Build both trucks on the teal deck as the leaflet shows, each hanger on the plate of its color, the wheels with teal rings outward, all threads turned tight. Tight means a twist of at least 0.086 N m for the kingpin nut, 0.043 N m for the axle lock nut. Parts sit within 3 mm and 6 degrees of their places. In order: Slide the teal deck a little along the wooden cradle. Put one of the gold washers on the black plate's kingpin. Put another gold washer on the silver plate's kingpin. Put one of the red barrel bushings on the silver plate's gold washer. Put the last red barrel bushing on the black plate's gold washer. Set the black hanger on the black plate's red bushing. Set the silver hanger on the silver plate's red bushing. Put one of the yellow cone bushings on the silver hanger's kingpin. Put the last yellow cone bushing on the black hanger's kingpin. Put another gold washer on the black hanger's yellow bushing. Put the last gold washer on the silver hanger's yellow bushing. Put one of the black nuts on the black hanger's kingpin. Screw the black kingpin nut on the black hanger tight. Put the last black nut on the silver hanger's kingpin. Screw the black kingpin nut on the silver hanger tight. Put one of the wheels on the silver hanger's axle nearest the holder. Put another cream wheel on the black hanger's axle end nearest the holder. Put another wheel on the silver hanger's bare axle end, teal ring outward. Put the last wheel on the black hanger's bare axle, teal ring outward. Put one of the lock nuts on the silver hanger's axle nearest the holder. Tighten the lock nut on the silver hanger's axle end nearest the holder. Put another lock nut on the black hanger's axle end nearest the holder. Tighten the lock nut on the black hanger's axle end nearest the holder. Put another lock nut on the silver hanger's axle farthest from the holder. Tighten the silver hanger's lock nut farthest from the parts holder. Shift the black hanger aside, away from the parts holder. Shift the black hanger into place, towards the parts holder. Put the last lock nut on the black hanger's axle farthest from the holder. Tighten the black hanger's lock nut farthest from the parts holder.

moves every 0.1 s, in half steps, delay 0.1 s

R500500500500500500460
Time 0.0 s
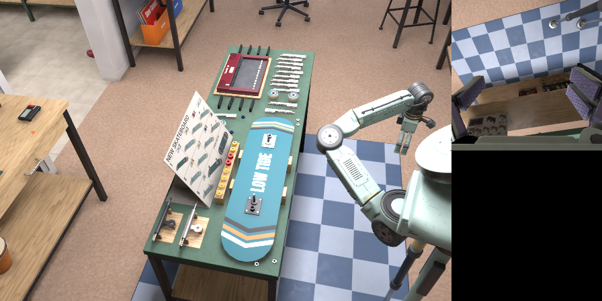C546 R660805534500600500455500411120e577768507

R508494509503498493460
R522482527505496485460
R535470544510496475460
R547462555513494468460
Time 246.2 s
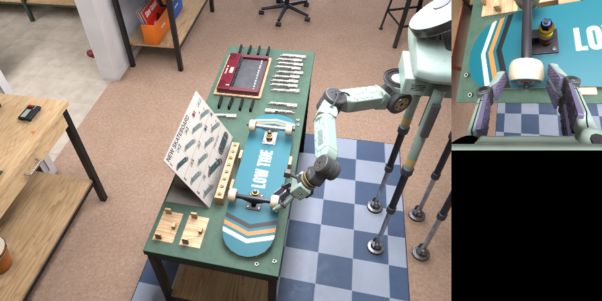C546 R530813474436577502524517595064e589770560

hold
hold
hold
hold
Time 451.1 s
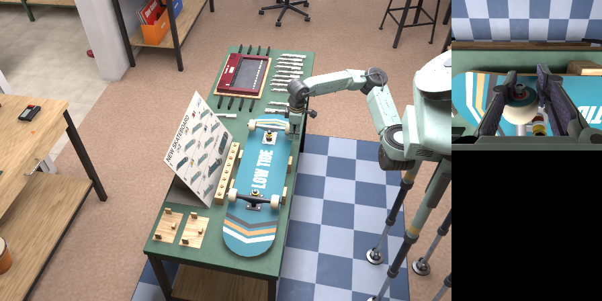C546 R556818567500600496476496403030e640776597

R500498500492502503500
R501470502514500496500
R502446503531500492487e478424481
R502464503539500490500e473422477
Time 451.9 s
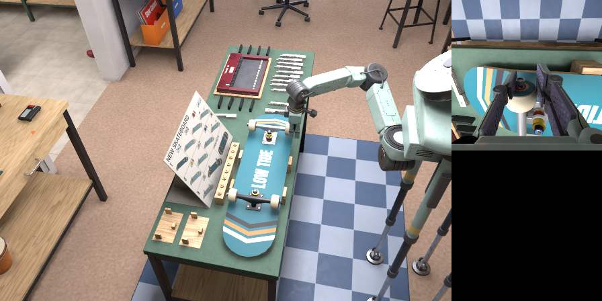C546 R556814568502599510476510403031e637768594

R499520498461500510510
R500506500475502506507
R500498500491502501500
R501470502514502496500
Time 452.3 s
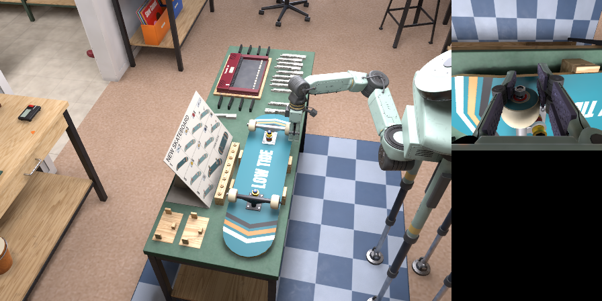C546 R556819567497599486476486404037e643780598

R502446503531500492488
R501462502540500492500
R500502500535500492500
R499534503508500497500
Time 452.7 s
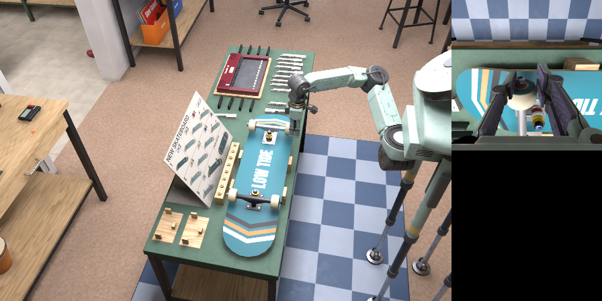C546 R556812567501600503476504403032e639770595

R499544503479500504500
R498538501460502508500
R498518497461502510510
R499506498475502506507
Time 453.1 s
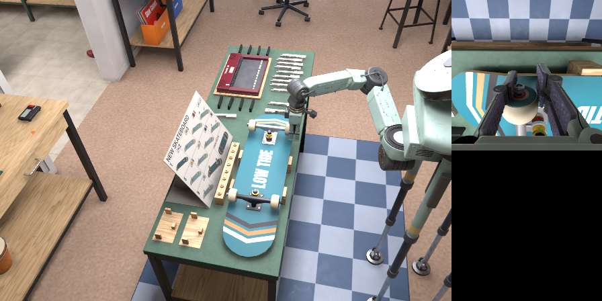C546 R556818567499600497476497403031e640776597

R501498502492500503500
R501470502512500497500
R502446503531502492488
R501462502539500490500e471420476
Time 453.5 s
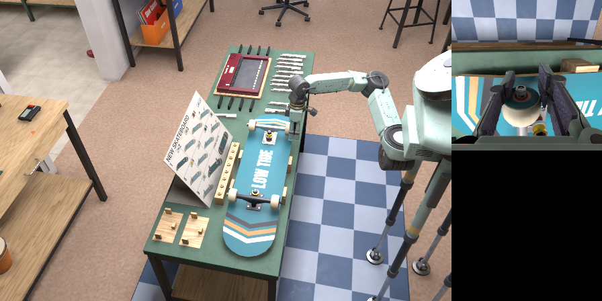C546 R556817568497599489476489404038e642778598

R500502500535500492500
R499534503508500497500
R499546503479502504500
R500538500460502508500
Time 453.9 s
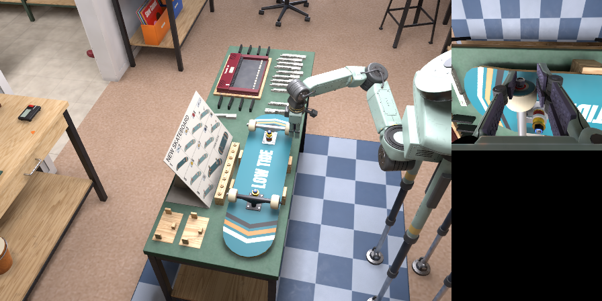C546 R556814568502599510476510403032e638768594

R499518498463502509510
R500506500475500506508
R500500500492500503500
R501472502512502497500
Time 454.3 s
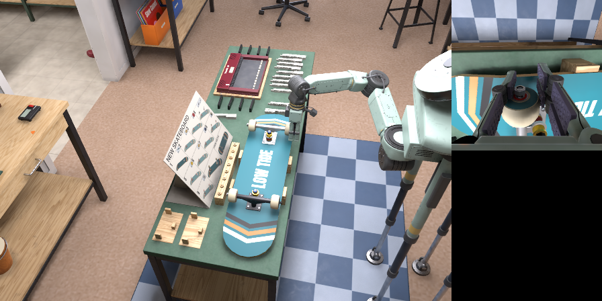C546 R556819567497599487476486404036e643780598

R502446503531502492487
R501464502539500490500
R500502500535500492500
R499534503508500497500
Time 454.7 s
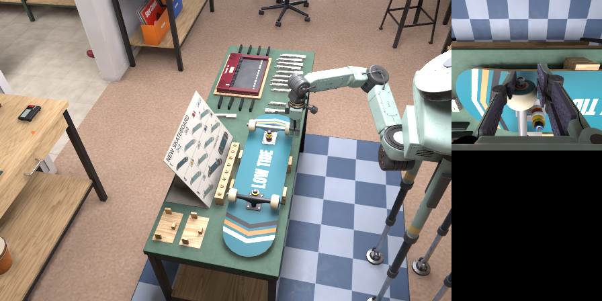C546 R556812567501600503476503403032e639769595

R500546504479500504500
R500536500461500510500
R499520498463502509510
R499506498475502506507
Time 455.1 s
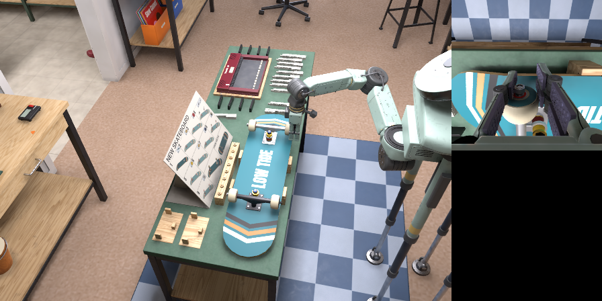C546 R556818567499600497477496403030e641775597

R500500500491502501500
R501470502512502497500e491456489
R502444503529502493500e481426481
R502452503525500494500e482440483
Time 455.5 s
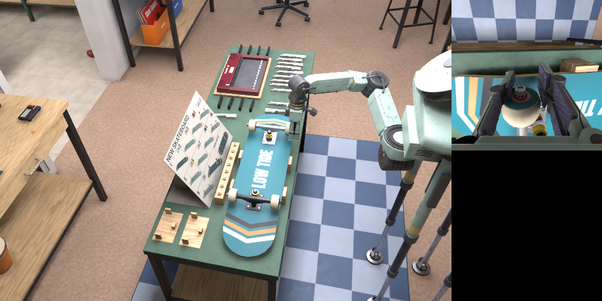C546 R556817568497599489475489404038e642777597

R501482502
hold
hold
hold
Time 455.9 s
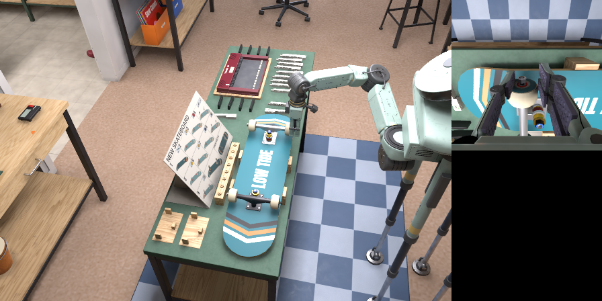C546 R556811568500600500475500403038e640770595

R499512498515500498488
R497524499526500493500
R497536499508498497500
R499540503480500506500
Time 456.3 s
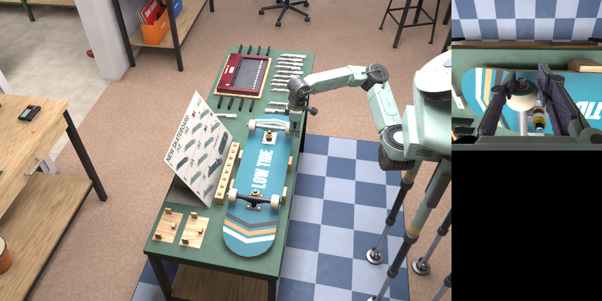C546 R556813568502600509476509403032e638767594

R500534500461500510500
R499516498461502510507
R499508498475502506500
R501498502492502503500
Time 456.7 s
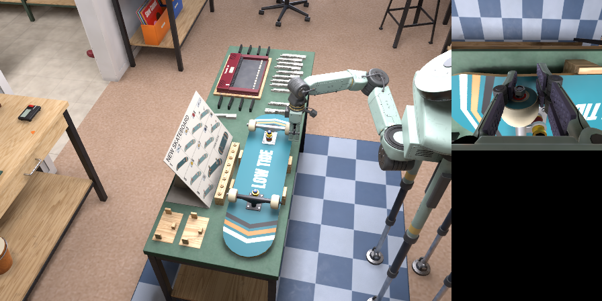C546 R556819567498599490477490403030e642778597

R501468502514500496500
R502444503531500492487
R501464502539500490500
R500504500534500490500
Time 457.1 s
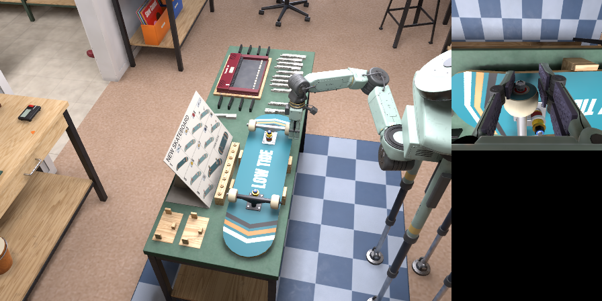C546 R556813568499600496476496403036e641773596

R499534503508500497500
R500546504480502506500
R500536500461502510500
R499520498460502508510
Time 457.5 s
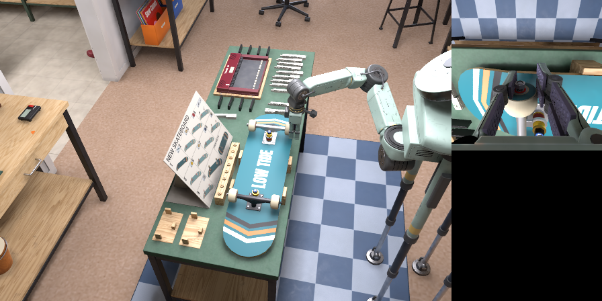C546 R556816568500600504476504403031e639771596

R499506498475502506508
R501502502494502502500
R501472502514500496500e492460491
R502446503530500491487e477422479
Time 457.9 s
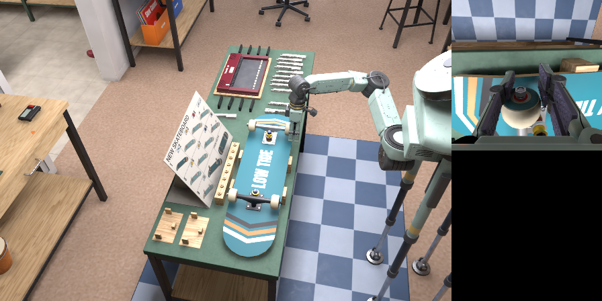C546 R556819568496599486476486404038e643780598

R501464502539500490500
R500502500535500492500
R499534503506502498500
R499544503477502505500
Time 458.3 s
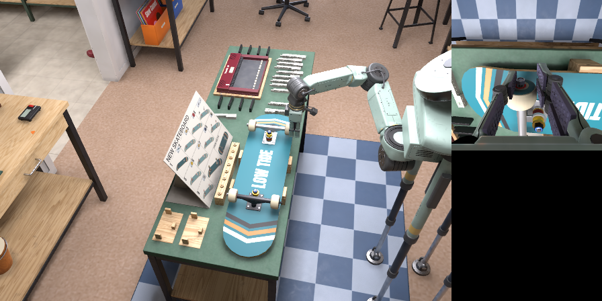C546 R556813568502599510476510403031e638766594

R498538501463500509500
R499518498463500509510
R499508498475502506507
R500498500
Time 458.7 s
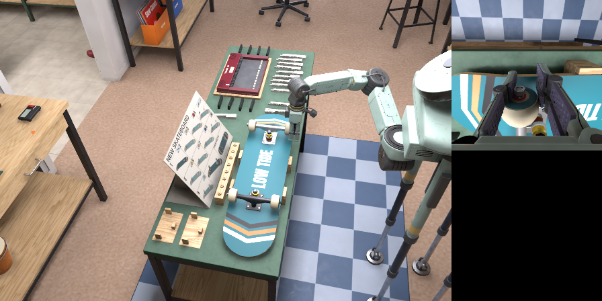C546 R556819568498600491477490403031e642777597

R501470502512502497500
R502446503531500492487
R501464502539500490500
R500502500534500490500
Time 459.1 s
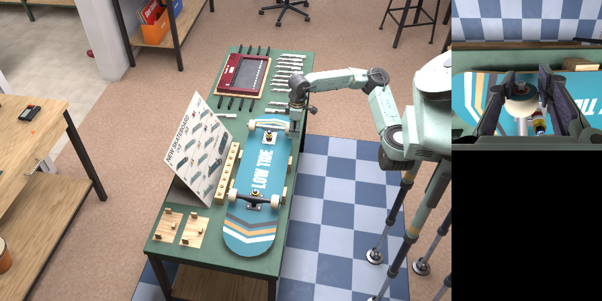C546 R556813568499600496476496403035e641772596

R499534503508500497500
R499546503478502507500
R498536501461502510500
R499518498460502508506
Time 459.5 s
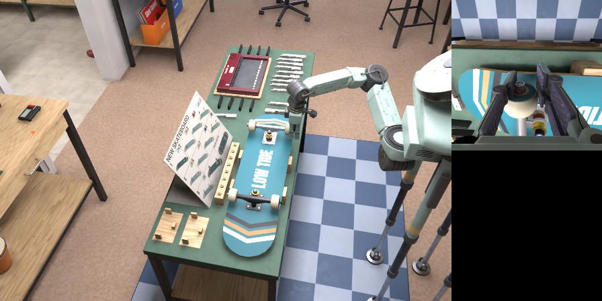C546 R556817568501600504476504403032e640771596

R499506498475502506500
R498500501492502503500e508504502
R501470502514500496500
R502446503530500491487
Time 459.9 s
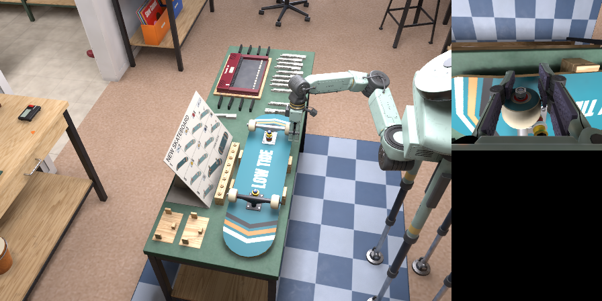C546 R556819568496599486476486404038e643779598

R501464502537500491500
R500502500535500492500
R501534502508500497500
R499546503479500504500
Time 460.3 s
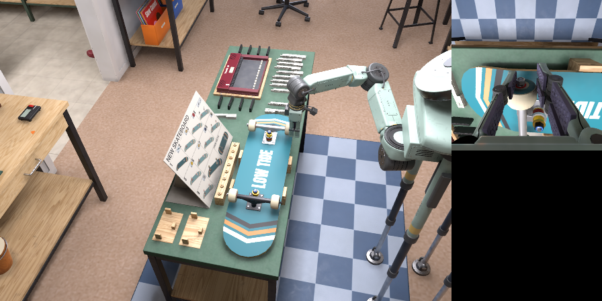C546 R556813568502600509476510403032e638766594

R498538501460500508500
R499518498461502510510
R499508498475502506507
R500500500492502503500
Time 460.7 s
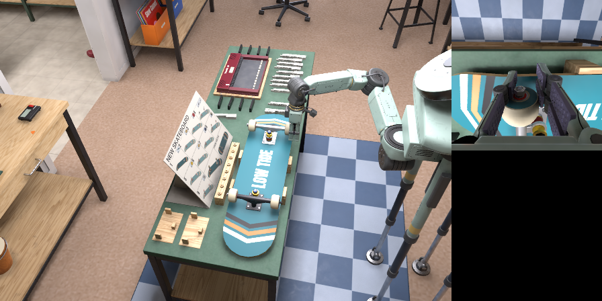C546 R556818568498599490477490403031e642777597

R501470502514502496500
R502446503531500492487
R501464502537500491500
R500502500535500492500e476446480
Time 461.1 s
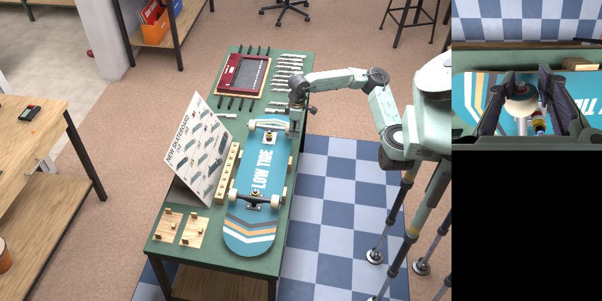C546 R556813568499600496476496403035e641772596

R499534503508500497500
R500546504479502504500
R500534500462502507500
R499520498461502510510
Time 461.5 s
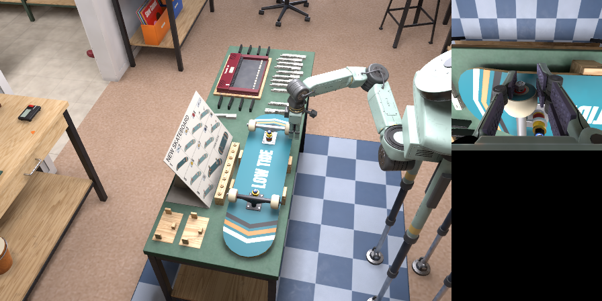C546 R556816568501600504476504403031e640770595

R499508498475502506507
R500500500491502501500
R501470502514500496500
R502444503527500495500
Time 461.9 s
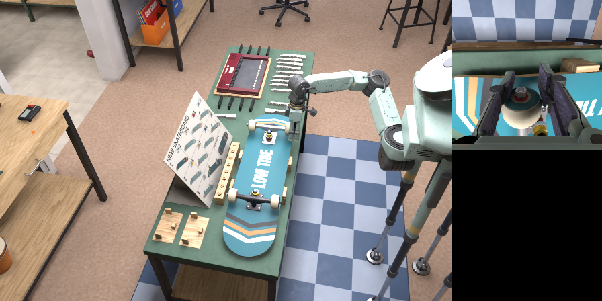C546 R556819568497599486476486404038e643778598

R501454502523500495500
R501482502
hold
hold
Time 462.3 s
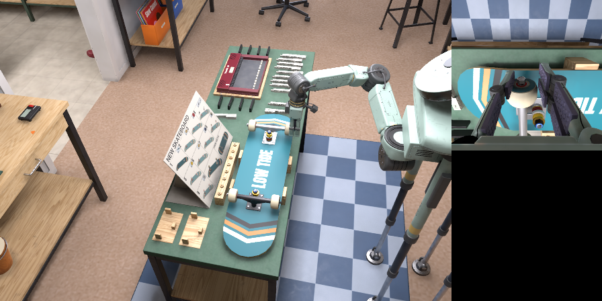C546 R556811568500600500476500403038e640769595

R500510500515500498487
R500522500526500493500
R500536500508500497500
R499542503480500506500
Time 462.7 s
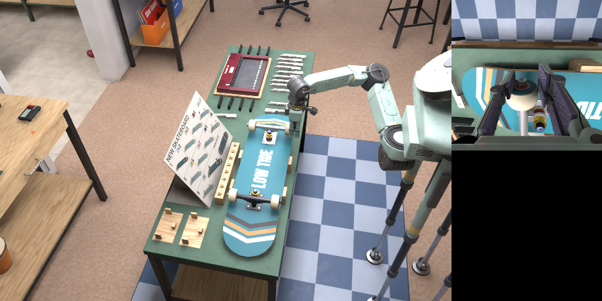C546 R556813568502600509476509403034e638767594

R499532503463500509500
R499516498460500508506
R498506501473502505500
R499500503492502503500
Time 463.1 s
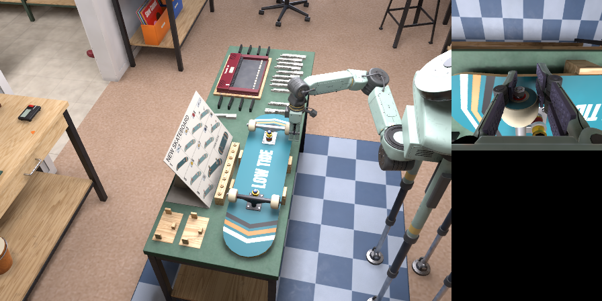C546 R556819568498600490477490403031e642777597

R501470502515500498500e494458490
R504444502531500492488e480424480
R501462502537500491500e473426477
R500502500535500492500
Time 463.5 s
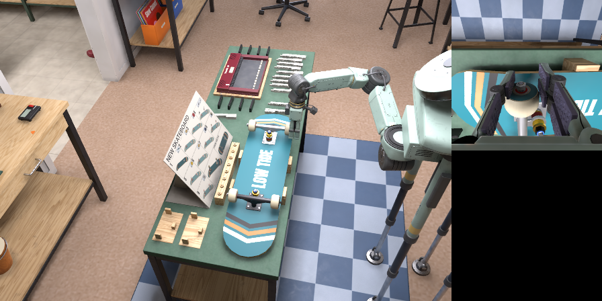C546 R556813568499600496477496403038e641771596

R499536503508500497500
R500544504479502504500
R499534503463502509500
R499518498463502509506
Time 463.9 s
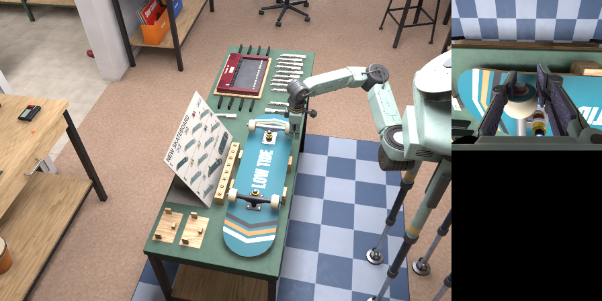C546 R556817568501600504477504403031e640770595

R498508501475502506500
R499500503491502501500
R502470503512500497500
R502446503529500493488
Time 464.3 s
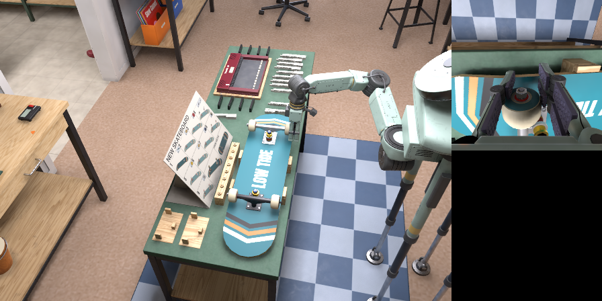C546 R556819568497599487477486404038e643778598

R501464502539500490500
R500504500534500490500
R500534504508502497500
R500542504480502506500
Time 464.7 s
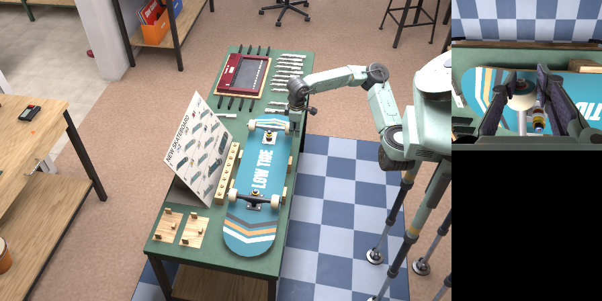C546 R556813568503600509477510403032e638766594

R499536503463502509500
R499518498461500510510
R500506500475502506507
R501498502491502501500
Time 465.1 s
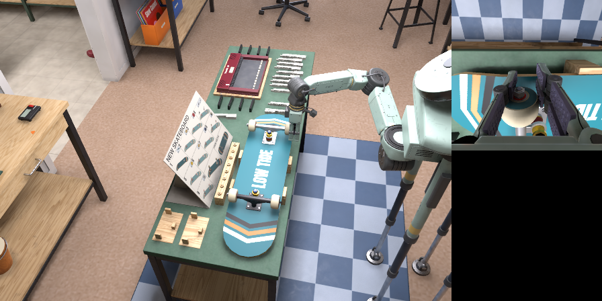C546 R556819568497599490477490403030e643777597

R502470506514502496500e494458490
R503446508531502492496
R503458505540502492500
R502496503535502492500
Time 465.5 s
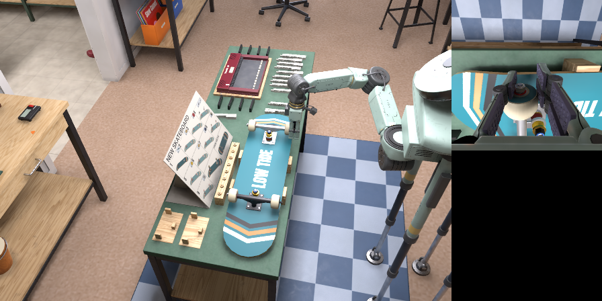C546 R556814568499600496477496403031e641771596

R502530503508502497500
R500544504480502506504
R499540503460502508490
R499520498460500508507
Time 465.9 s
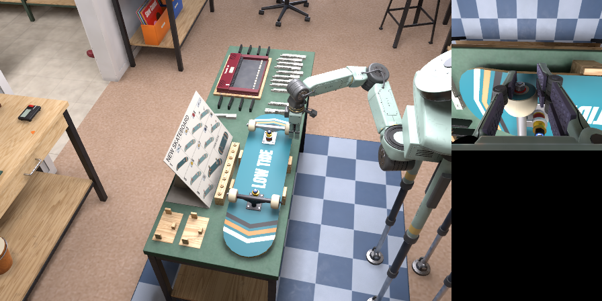C546 R556817568501600504477504403031e640769595

R500506500475502506500
R501498502492502503500
R501470502512502497500
R502446503529500493487
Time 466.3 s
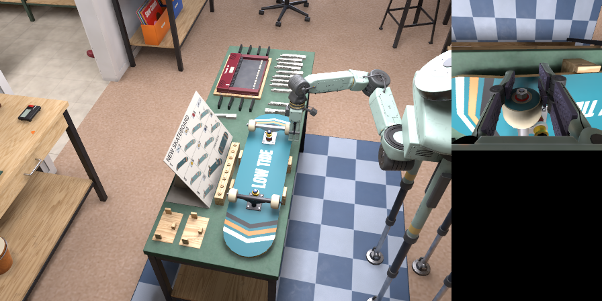C546 R556819568497599486477486404038e644778598

R501462502540500492500
R500504500535500492500
R498536501510500496500e494496499
R500544504479500504500
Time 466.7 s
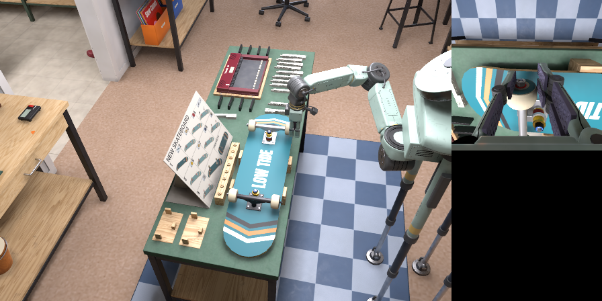C546 R556813568502600510477510403033e638766594

R501532502462502507500
R499518498460502508507
R500508500474502507500
R501500502494502502500
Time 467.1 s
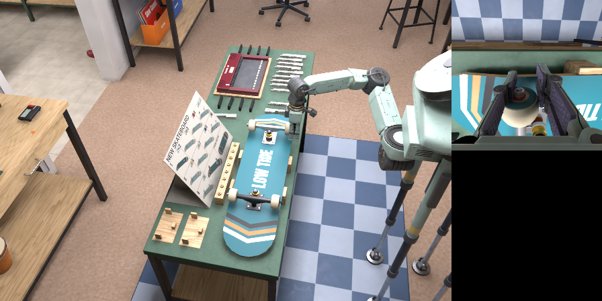C546 R556819568498599490477489403032e643776597

R501470502514500496500
R502446503531500492487
R501462502540500492500
R500502500535500492500
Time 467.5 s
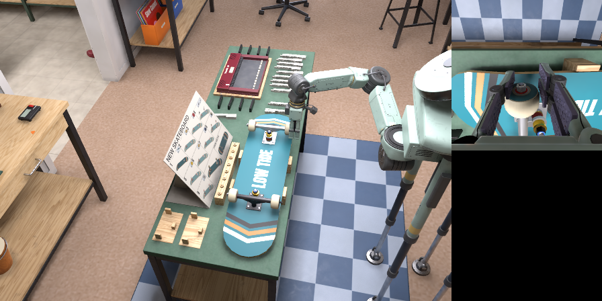C546 R556814569499600496477496403037e642771596

R499534503508500497500
R500544504479502504500
R498538501462502507500
R499518498460502508507
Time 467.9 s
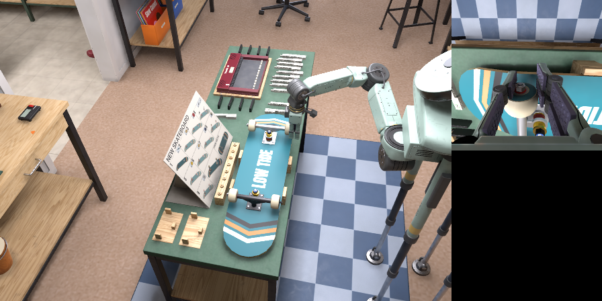C546 R556817568501600504477504403031e640769595

R500506500474502507500
R501500502492502503500
R502472503514500496500e494460490
R502444503526500493500e480428480
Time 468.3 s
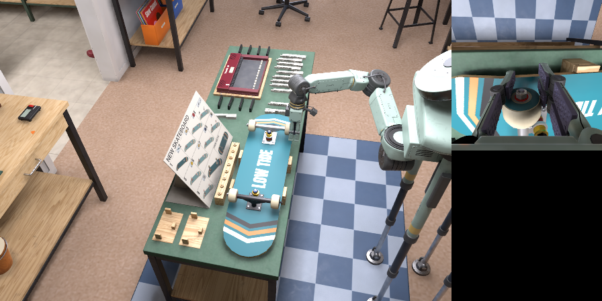C546 R556819568497599486476486404038e644778598

R501452502523500495500
R500482500
hold
hold
